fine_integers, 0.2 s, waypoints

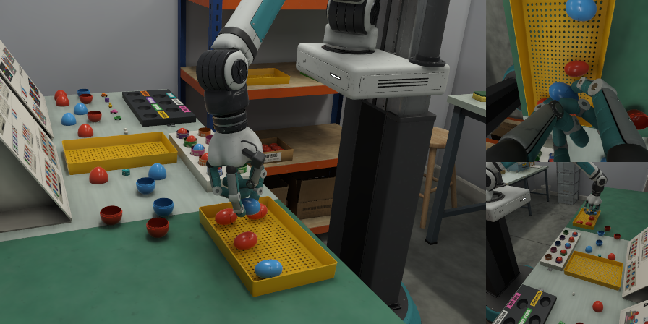R 512 448 82, -18 7 -98, 65 -74 -17, 20, tips 0 29 98, 22 -6 148, 5 -12 114, -6 -11 115, -22 -6 148. Camera 815 1249 527, -32 -86 -39, -94 33 5
51221,44751,8178,-28027,-10763,2099,2005,0,2889,9827,2211,-587,14842,524,-1184,11436,-579,-1079,11533,-2245,-644,14762

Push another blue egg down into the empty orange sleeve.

50509,39456,8557,-29226,-9788,2645,2230,0,2798,10022,355,-579,13954,-774,-1287,10160,751,-1307,10300,-522,-365,13916
